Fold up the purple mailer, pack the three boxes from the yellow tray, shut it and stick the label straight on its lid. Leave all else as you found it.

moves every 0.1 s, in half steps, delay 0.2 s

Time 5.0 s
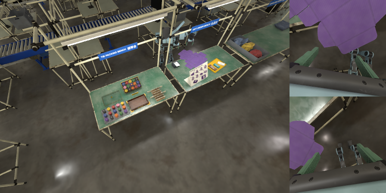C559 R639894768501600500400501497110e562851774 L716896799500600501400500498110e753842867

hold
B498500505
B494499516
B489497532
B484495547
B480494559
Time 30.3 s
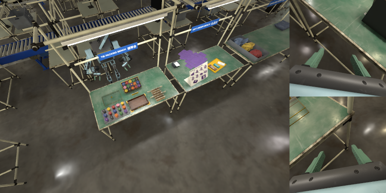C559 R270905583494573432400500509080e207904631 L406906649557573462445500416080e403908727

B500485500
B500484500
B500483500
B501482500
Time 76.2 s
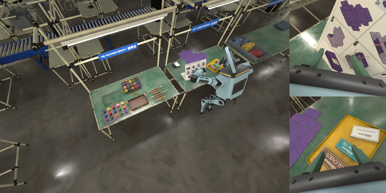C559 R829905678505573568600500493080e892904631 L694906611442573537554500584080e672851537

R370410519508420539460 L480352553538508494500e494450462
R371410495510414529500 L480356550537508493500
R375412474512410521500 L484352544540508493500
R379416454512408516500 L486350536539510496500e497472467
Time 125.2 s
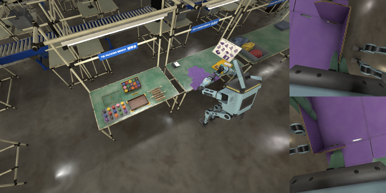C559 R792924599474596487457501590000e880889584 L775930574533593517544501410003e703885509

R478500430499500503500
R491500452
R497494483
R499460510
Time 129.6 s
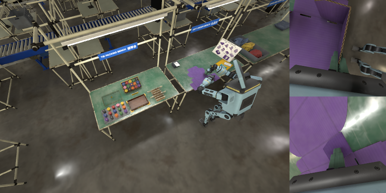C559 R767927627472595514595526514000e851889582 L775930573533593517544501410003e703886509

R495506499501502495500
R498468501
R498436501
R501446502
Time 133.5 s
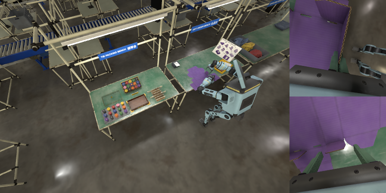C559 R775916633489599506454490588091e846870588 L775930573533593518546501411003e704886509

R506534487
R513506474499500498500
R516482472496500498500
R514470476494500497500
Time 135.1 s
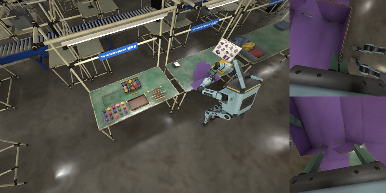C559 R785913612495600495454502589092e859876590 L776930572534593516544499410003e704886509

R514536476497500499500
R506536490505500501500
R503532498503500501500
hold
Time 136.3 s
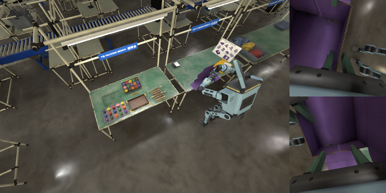C559 R789916603493600498454499589074e867877590 L775931573534593517546500411025e704886509

L472450484497502506500
L473448485497504506500
L473454485496504505500
L483472491
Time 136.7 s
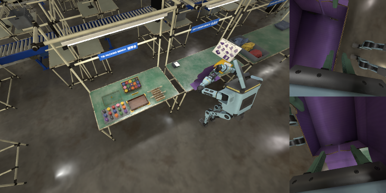C559 R789916603493600497454499589074e867877590 L769919570529594515544500410025e700881508

hold
hold
hold
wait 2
L499500503
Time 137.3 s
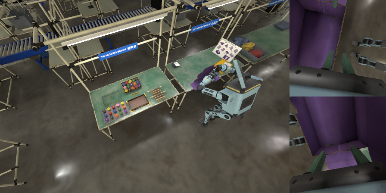C559 R789916603493600497454499589074e867877590 L766914568528595513543500410025e698877508

hold
L499500503
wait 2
R500520496 L470500476501500502475
R500514496 L439498450e448490440
L421504439499500503500
R500514496 L421512442498500504500
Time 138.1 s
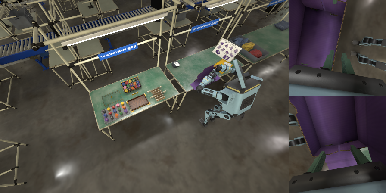C559 R789916603493600497454500589074e867877590 L764914567528595513543500410024e696877506

R501514497 L421518446498500504500
L421518450498500504500
R501520497 L428526454496500505500
R501524497 L441536465
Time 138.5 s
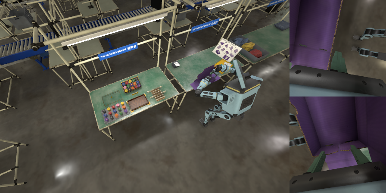C559 R789916603493600497454500589075e867877590 L745916552525596513543501410000e685875489

L450546494
R501524497 L458546524
L466528558
L479510581501500497500e519504554
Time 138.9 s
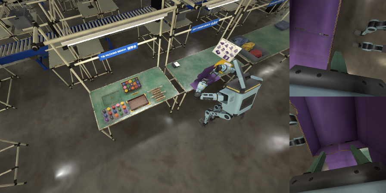C559 R789916603493600497454499589074e867877590 L733924547524597511543500410000e680875476

L505504589e526502570
R501524497499500498500 L535502586501500497500
L565500566503500498500
L582500539503498498500
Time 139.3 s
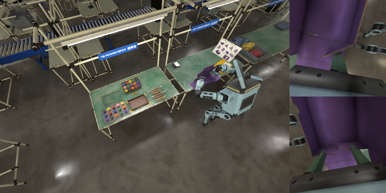C559 R789916603493600497454499589074e867877590 L731927563525596511543499410000e684876486

L589500502502500496500
L581500477
L550502479
L517502493
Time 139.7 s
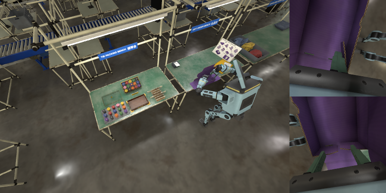C559 R789916603493600497454500589074e867877590 L746927570527595513543500410000e691879498

L477500508
L453500518
L441500522
L446500519499500503500
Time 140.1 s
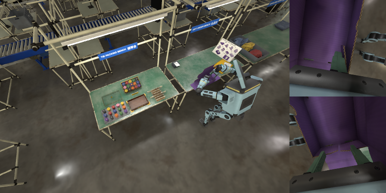C559 R789916603494600497454500589074e867877590 L751927567527595513543500409000e692881498

L466500513
hold
hold
hold
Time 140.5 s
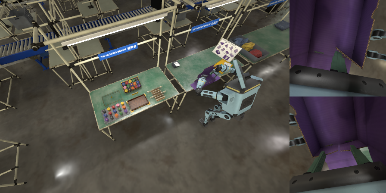C559 R789916603494600497454500589074e867877590 L740926571526596513543500410000e690879496

L475502505511496491500
L448502509523494484500e470504439
L417504515528496480500e467502429
L401504520527500478500
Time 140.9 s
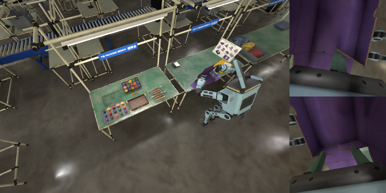C559 R789916603493600497454500589074e867877590 L739926571528595516543502410000e689879494

L393504522525504479500
L396504527526504481500
L407504546523504484500
L429506566519502489500
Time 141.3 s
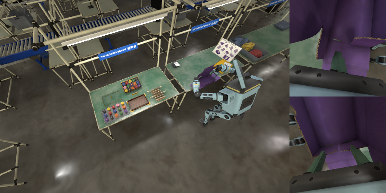C559 R789916603494600497454500589074e867877590 L716927575543583535545514412000e683880481

L489502578513502495500
L542502570507500505500
L550500520509498516500e499498498
L534500467512494525500
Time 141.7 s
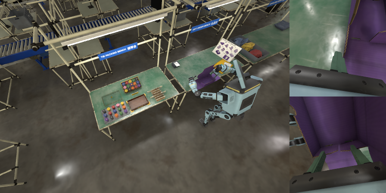C559 R789916603494600497454500589074e867877590 L706928589549575544545521413000e687883487

L528500445510492529500
L543498450503492530500
L553494468499490531500
L558492481496488530500
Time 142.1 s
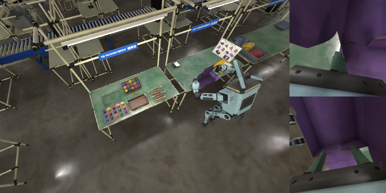C559 R789916603494600497454500589074e867877590 L715928583533579551543535417000e684882481

L563492497497488527500
L566492511498490522500
L565494530498494513500
L558498550
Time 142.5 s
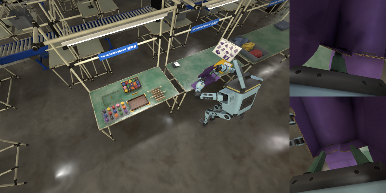C559 R789916603494600497454500589074e867877590 L726926579514585551541542419000e684881482

L541502569
L523502572
L509500548
R503524498 L499500514499500498500
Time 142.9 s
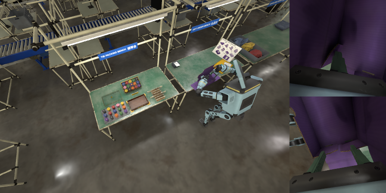C559 R789916603494600497454500589074e867877590 L738925591508586551541544420000e692884496

L480500472494502490500
L460500438490504483500
L450500420487506477500
L451500418486506476500
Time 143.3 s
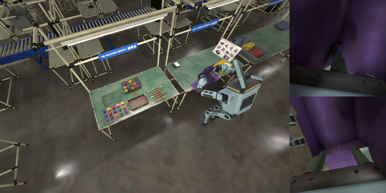C559 R789916603493600497455499589074e867877590 L736925590512587549542540419000e694883499

L450494425486506476500e457480421
L452492433490504478500e466480427
L467492459494502485500e479484455
hold
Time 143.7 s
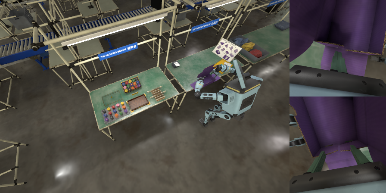C559 R789916603493600497454499589074e867877590 L726924573529587540545524414000e684881482

hold
L499502503
hold
L496502498499498498540
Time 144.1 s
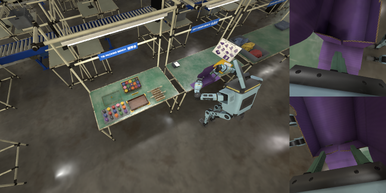C559 R789916603493600497454500589074e867877590 L723923570533586538545521413000e681879476

L488504484491478484540
L480508470483456470540
L475508464480446465534
L474508462479446463500
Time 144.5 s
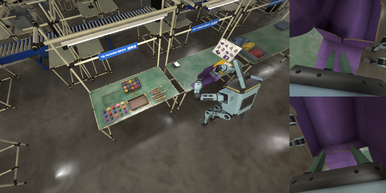C559 R789916603493600497454500589074e867877590 L722924568534586538552517416016e681879474

L474508462477446464500
L473508465477446464500
L473508465479446463500
L472506463479444463500
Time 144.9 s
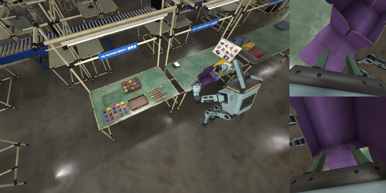C559 R789916603493600497454500589074e867877590 L717925560540582540581488443050e679878463

L472508463479444463500
L473508465479446463500
L473508465479446463500e496470452
L473506465479446463500
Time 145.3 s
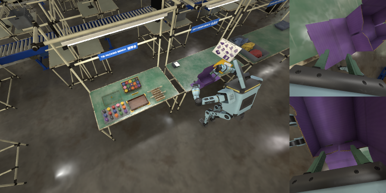C559 R789916603493600497454500589074e867877590 L710927550544577547589455490050e678875451

L470508464479446463500
L470508464479446463500
L470508464477446464500
L470514464479448468500
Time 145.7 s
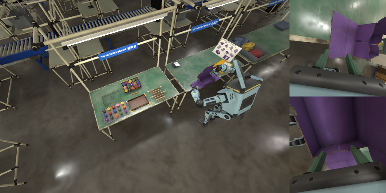C559 R789916603493600497454500589074e867877590 L705928543544573552573437526050e677869440

L467544470487466477500
L466574480493484488500
L477580492
L494566501
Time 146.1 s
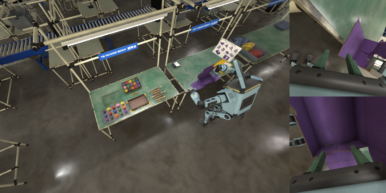C559 R789916603493600497454500589074e867877590 L697934535541571558542429557050e678864433

L504556507
L510552510
L531542522
L548524532e502524529
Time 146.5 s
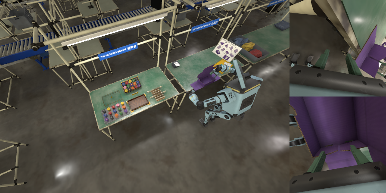C559 R789916603493600497454500589074e867877590 L696948535541571558541429558050e679872436

L537498525
L512474509
L497446499
L497422499
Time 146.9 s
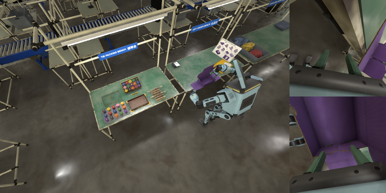C559 R789916603493600497454500589074e867877590 L703951539541571558541429558050e680877440

L503414505501502502500
L511416515502504503500
L516420528506512506500
L522424538508520509500
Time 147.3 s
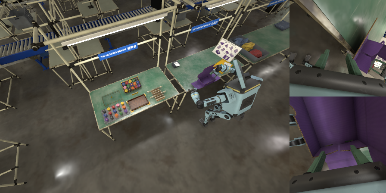C559 R789916603493600497454500589074e867877590 L703935540540571558542430557050e678869437

L532432544510524510500
L538442543509522508500
L527466528506514506500
hold
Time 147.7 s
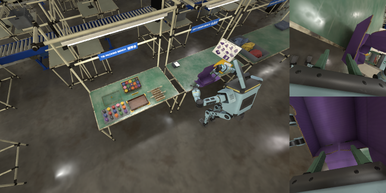C559 R789916603494600497455499589075e867877590 L709919548544570556554430546050e677868441

hold
hold
hold
L514496529504508500500
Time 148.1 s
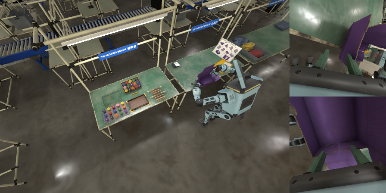C559 R789916603494600497455500589074e867877590 L711916550545570556557430542050e677869444

L531494554508516502500e502528556
L543500563511520503500
L547510558511520503500
L548516556514522504500
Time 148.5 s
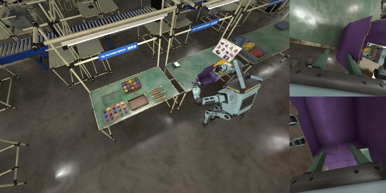C559 R789916603493600497455500589074e867877590 L715916557548568555561429535050e677872450

L543514556515524503500
L540502553515524503500
L536488551515522503500
L534478547
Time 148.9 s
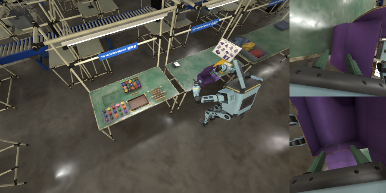C559 R789916603493600497455500589074e867877590 L724918567555564553566427519050e680880463

L534478543501504502500
L530490536497498506500
L526510526493494516500
L526518517488490523500
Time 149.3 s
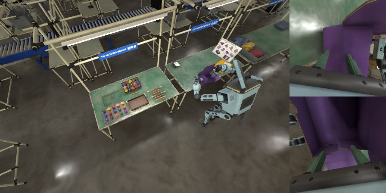C559 R789916603494600498455499589075e867877590 L731914578560562551569428507050e683883474

L519514512485488527500e500476537
L511512507485488529500
L507514505486488531500
L507516505486488531500
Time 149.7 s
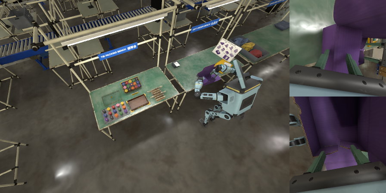C559 R789916603494600497454500589075e867877590 L735916581545575549579442517050e684880481

L506516503485486529500
L504518500485486529500
L503520498483488530500
L502522499483488530500
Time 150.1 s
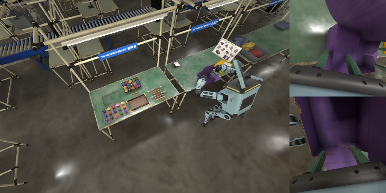C559 R789916603493600497454500589075e867877590 L736918581523587543588462529050e686877490

L501528497483488530500
L494532494484488532500
L489540493487488530500
L486552496496490525500
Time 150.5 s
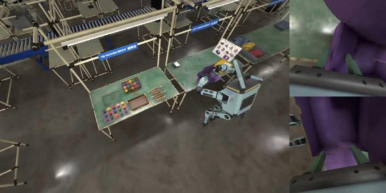C559 R789916603493600497455500589075e867877590 L737921581500594534591486538050e690875499

L487560501505494518500e509518500
L492544502508498509500
hold
hold
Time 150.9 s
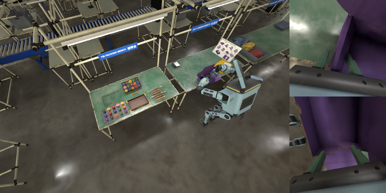C559 R789916603493600497455500589075e867877590 L735931580484593533590500543050e694877504

hold
R502518499500500500508 L496502500500500500460
R502514499 L496502500500500500460
L496502500498500501460
L496500500498500501465
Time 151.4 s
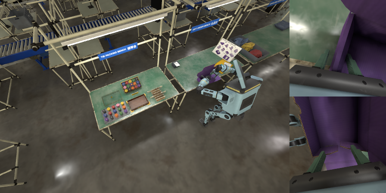C559 R789916603493600497455500589078e867877590 L734932580484593534590500543050e694877503

L495500499
L497502499500498500500
hold
hold
